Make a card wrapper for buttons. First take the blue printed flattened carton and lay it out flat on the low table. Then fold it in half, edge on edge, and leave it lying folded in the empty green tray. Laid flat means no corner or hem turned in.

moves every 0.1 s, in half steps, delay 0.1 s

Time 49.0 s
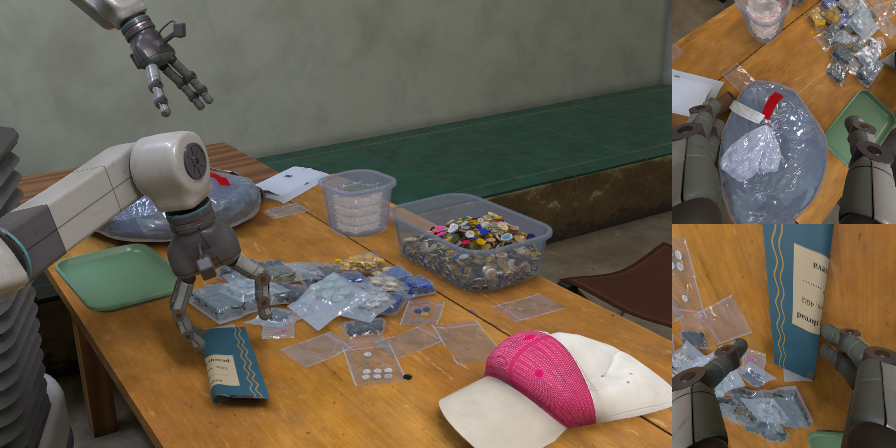C520 R459633519522597506406523474078t500452645i512547647m488547646e393581435 L424588658549584475469489406126t500576645i512426647m488426647e319484680

hold
Rt500497501i500503500m500503501
Rt500488503i500512502m500512502
Rt500482502i500519501m500520501
Rt500479499i500519500m500521499
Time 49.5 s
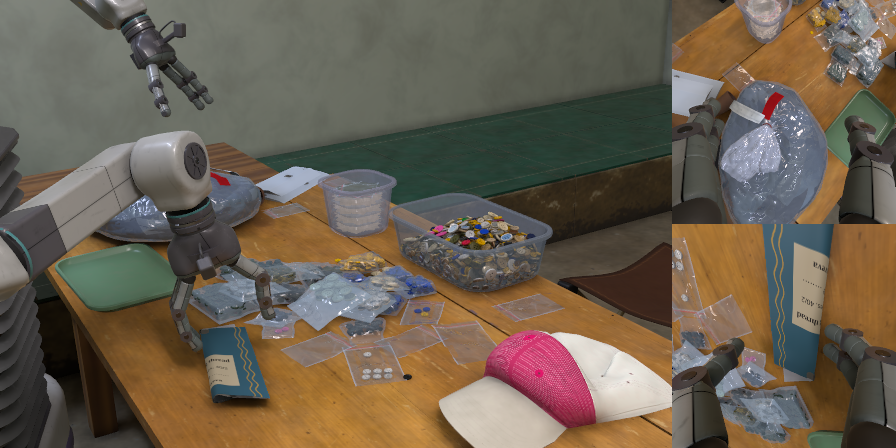C520 R459633519522597506406523474093t500444647i512554648m488555648e393581435 L424588658549584475469489406126t500576645i512426647m488426647e319484680

Ri500516498m500516498
Rt500490498
hold
Rt500498500m500501500
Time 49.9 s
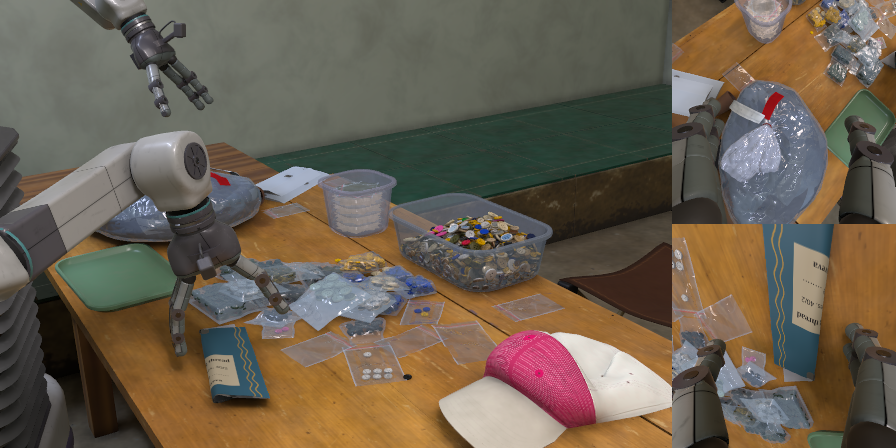C520 R459633519522597506406523474126t500426646i512573647m488574646e393581435 L424588658549584475469489406126t500576645i512426647m488426647e319484680

Rt500503500i500498500m500497500
R498500497499500503500t500509500i500492500m500491500
R498502497498500504500t500512500i500488500m500488500
R498502497498502504500t500511500i500489500m500488500
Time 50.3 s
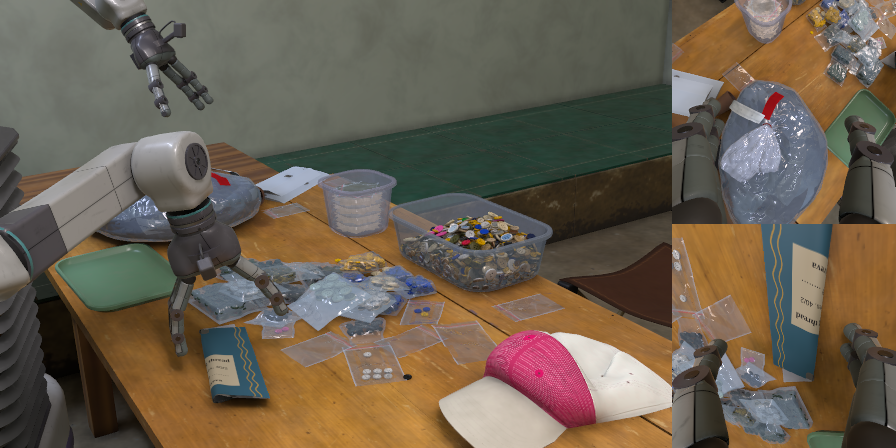C520 R458633518521598506406521474120t500431646i512568647m488568647e393581435 L424588658549584475469489406126t500576645i512426647m488426647e319484680

R496502498499502506500t500508500i500489500m500488500
R496500498499500506500t500506500i500489500m500488500
R499500498499500506500t500505500i500489500m500488500
R499500498t500506499i500489499m500488499
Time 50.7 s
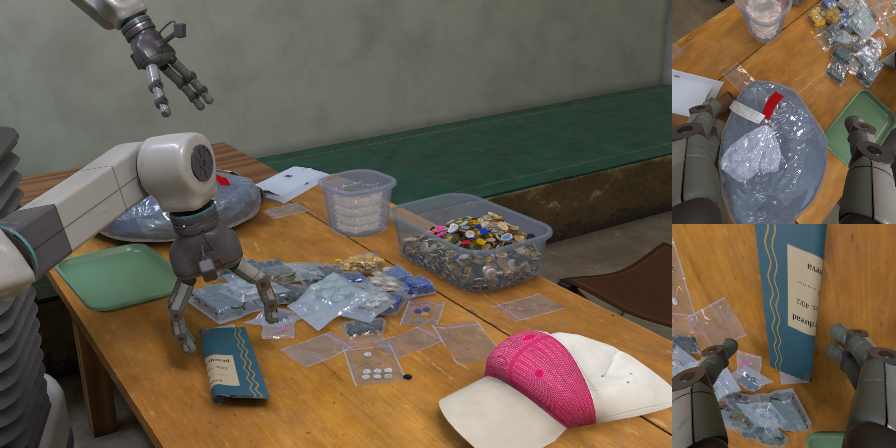C520 R458634518517598504405517475095t500441646i512554647m488553647e394582436 L424588658549584475469489406126t500576645i512426647m488426647e319484680

R496502498499500503500t500507499i500489496m500488494
R495502496499500506500t500508499i500488491m500488489
R498502497499500506500t500508500i500493493m500494493
R499500498499500506500t500509496i500495493m500497494
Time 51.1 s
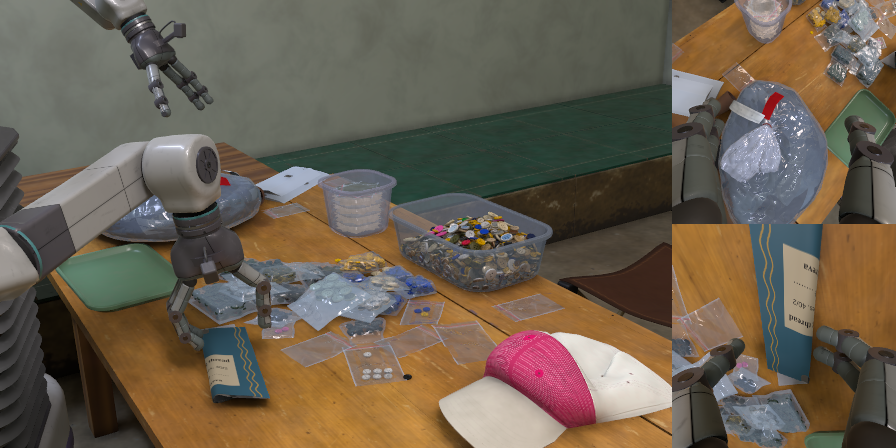C520 R457635518513599504404514475071t500450645i512539641m488537639e395582437 L424588658549584475469489406126t500576645i512426647m488426647e319484680

R498502497499500506500t500509493
R498502497498502504500t500510490i500498497m500499498
R498500497498502504500t500505499i500498499m500498499
R496500498499500506500t500499501i500500499m500500499
